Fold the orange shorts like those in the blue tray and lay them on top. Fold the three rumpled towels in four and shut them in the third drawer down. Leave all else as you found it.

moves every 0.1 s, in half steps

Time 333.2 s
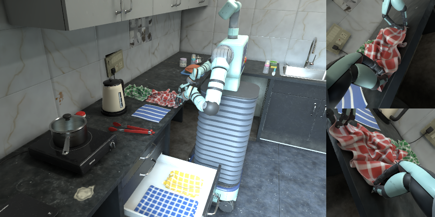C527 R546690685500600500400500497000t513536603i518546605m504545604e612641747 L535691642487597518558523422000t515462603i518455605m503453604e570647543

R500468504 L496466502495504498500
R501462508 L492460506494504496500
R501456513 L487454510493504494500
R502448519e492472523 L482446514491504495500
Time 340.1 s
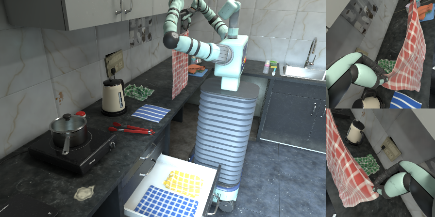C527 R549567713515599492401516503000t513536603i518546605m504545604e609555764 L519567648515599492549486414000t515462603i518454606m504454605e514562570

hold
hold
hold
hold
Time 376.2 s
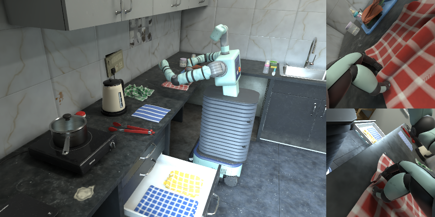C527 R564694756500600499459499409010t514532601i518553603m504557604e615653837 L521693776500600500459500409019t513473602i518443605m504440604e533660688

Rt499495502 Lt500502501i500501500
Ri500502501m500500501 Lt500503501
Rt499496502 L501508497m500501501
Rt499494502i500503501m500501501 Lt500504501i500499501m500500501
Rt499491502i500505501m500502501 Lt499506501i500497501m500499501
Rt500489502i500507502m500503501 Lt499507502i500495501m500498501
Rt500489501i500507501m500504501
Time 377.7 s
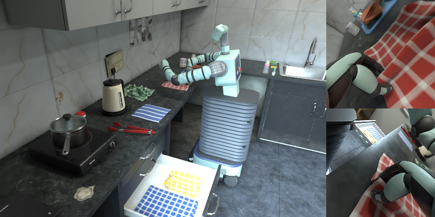C527 R564693756500600499459499409013t513529602i518554604m504557604e615653837 L521693776500600500459500409027t513481605i518441605m504441605e533660688

R500504500t501514496i500491498m500495499 Lt500494499i500504499m500502499
Rt501506498 L500508496t501487497i500509498m500504499
Rt500500501i500498500m500498500 Lt501483495i500511497m500506498
R502504499t500497502i500500501m500499501 Lt501488497i500507498m500504499
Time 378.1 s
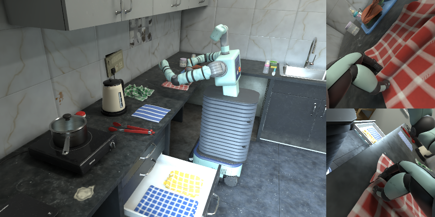C527 R564694756500600499459499409004t514534602i518550603m504553604e615653837 L521694776500600500459500409011t513471602i518449604m504445604e533660688

Rt499496502i500501501m500500501 Lt500495499i500503500
R501506502t499496502 Lt500499500i500500501m500501501
R501506502t499496501i500502501m500500501 L502506499t500501501i500499501m500500501
Rt499495501 Lt500502501
Ri500502501 L499508498i500498501m500500501
Lt500502501
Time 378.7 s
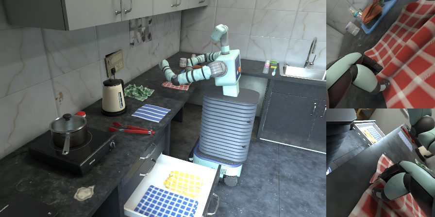C527 R564693756500600499459499409008t513531603i518550604m504553604e615653837 L521693776500600501459500409012t513472603i518449604m504446604e533660688

Rt500496502i500503501m500501501 Lt499503501i500497501
R500506500t500495502 Lt499504501m500498501
Rt500494502i500504501 Li500496501m500500501
Rt500496501i500503501 Lt499502501i500498501m500501501
R501506502t500495501i500502501m500500501 Lt500499500i500500501m500500501
Lt501490497i500506498m500503499
R500504500t500494501 Lt501482494i500511496m500506498
Rt500498501i500500501m500498500 L501508497t502480492i500512495
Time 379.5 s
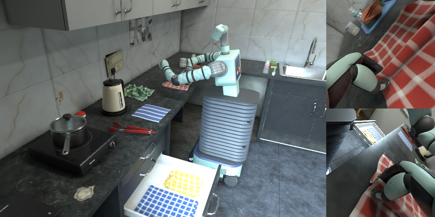C527 R564693756500600499459499409011t513528604i518551605m504552605e615653837 L521694776500600500459500409004t514468602i518453603m504449604e533660688

Rt501504499i500498499m500498499 Lt502478491i499513495m500507498
R503506501t501512496i500493497m500496498 Lt501482492
Rt502517494i500490496m500494498 Lt501484493i499510496
Rt502517493i499490496m500495498 L500508500t501484493i500511496m500504499
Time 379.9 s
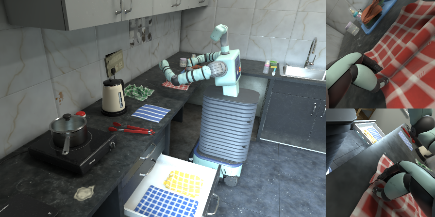C527 R564694756500600499459499409002t513533602i518548603m504549604e615653837 L521694776500600500459500409001t514466602i517453603m503452603e533660688

Rt503522489i499487494m500493497
Rt503523489i499486494m500493497 Lt502481491i499513495m500505498
R500504500 Lt502478490i499514494m501506498
R500506500i500485494m500492497 L501508497t502477489i499515494
Rt504524488 Lt503476488i500515493m501507497
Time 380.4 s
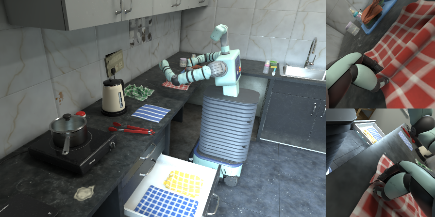C527 R564693756500600499459499409002t513534602i518547604m503549604e615653837 L521693776500600500459500409000t515466603i519454604m504452604e533660688

Ri498484493 Li497516493
R501506497i495486493m501491496 L501508497t502475487
Ri494487494 Li500517492m500507497
Rt504525487i495486493
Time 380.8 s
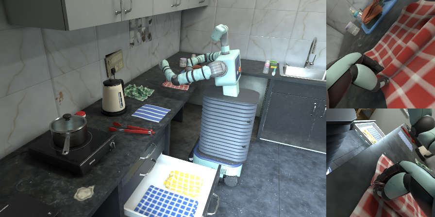C527 R564693756500600499459499409001t511534602i518547604m503549604e615653837 L521693776500600500459500409000t515466603i519455604m505453604e533660688

R500504500i499484493 Lm499508497
Ri496486493
hold
Ri497485493 Lt503474487
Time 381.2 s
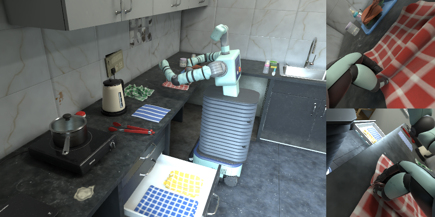C527 R564693756500600499459499409001t511534603i518546604m503549604e615653837 L521693776500600500459500409000t513466603i516454604m503453604e533660688

hold
Li500517492
Rm500490496
Ri495487493
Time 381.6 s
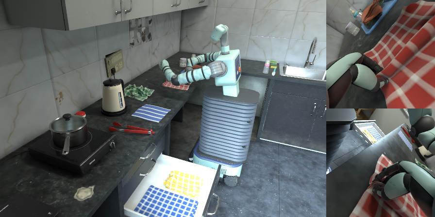C527 R564693756500600499459499409001t513533603i522544604m503549604e615653837 L521693776500600500459500409000t514466603i517454604m503453604e533660688

Rt504526487 L499508498
Lt503474486
Ri496486493 Lm501508496
Ri496485493m502489496
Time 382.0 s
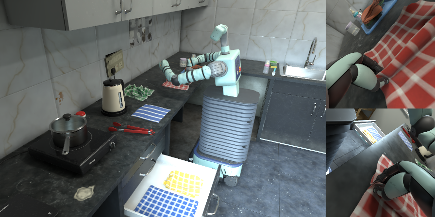C527 R564693756500600499459499409001t511534603i517546604m502549605e615653837 L521693776500600500459500409000t514466603i518454604m503453604e533660688

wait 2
R502506499i499484492
Rm500489495
R502502499 L501504497
R502492499e501482497 L501492497e508488503
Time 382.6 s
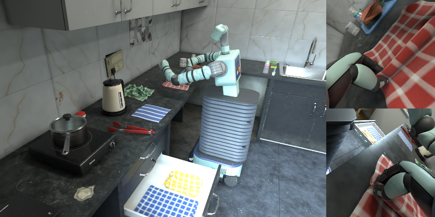C527 R564693756500600499459499409001t512534603i518545604m504549605e615653837 L521693776500600500459500409000t514466603i518454604m503453604e533660688

R502478499e506462495 L501476497e513470505
R504462498501500502500e510450493 L503460497501502502500e519452507
R507452497e509444491 L505450496i499518491e519446509
R505444496e507438492 L503442497501500502500e518444511
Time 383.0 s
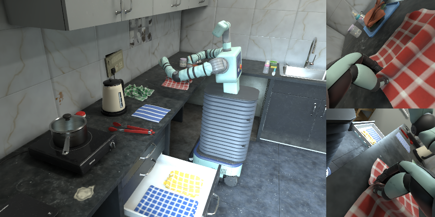C527 R564686756499600500459499409001t512534603i518545604m504549605e617642836 L521685776499600500459500409000t514466603i517454605m503453604e536651689

R501448497e507444490 L501448497i499518491e518446511
R500456500e508450490 L500458500e519448513
R502462499e508454490 L500462500e519452513
R501460497e507456490 L501458497e518454511
